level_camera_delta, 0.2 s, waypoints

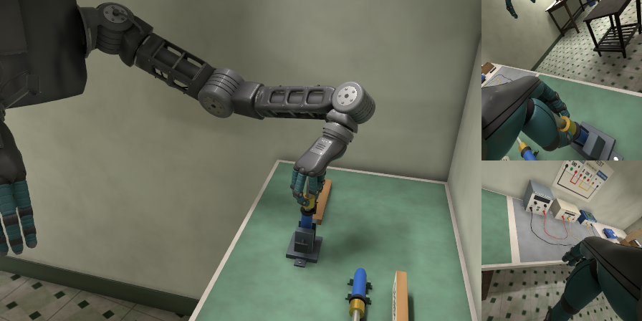R -308 347 529, 0 100 0, 53 0 -85, 96, tips 15 -12 123, 21 106 124, 4 106 125, -13 107 122. L 148 494 844, 0 100 0, 77 0 64, 19, tips 15 -26 124, 24 -61 125, 7 -61 124, -10 -43 56. Base. Camera 633, 0 43 90, 100 0 0

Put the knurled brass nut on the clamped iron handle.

R500500500500500500500 L500500500501511500499t499501500i500499500m500499500r500501500 B500500500
